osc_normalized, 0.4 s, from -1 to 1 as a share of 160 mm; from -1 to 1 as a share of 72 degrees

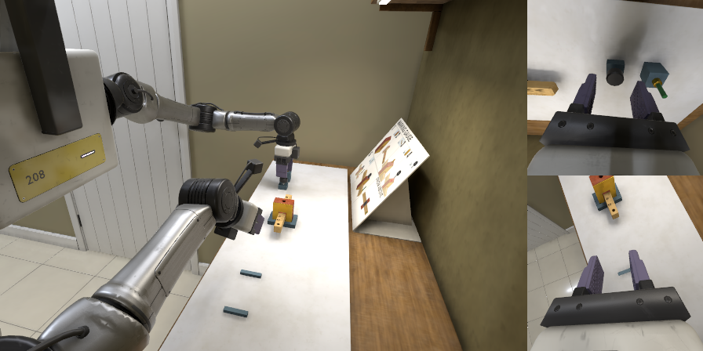R 442 87 163, 17 72 -67, 97 -23 0, 42. L 440 544 91, 0 0 -100, 10 99 0, 55. Base. Camera 603 -438 526, -22 88 -42, 97 25 3

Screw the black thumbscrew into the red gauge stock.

[0.000, 0.000, 0.000, 0.000, 0.000, 0.000, 0.10, -0.008, -0.001, -0.160, 0.000, 0.000, 0.000, 0.02, 0.000, 0.000, 0.000]
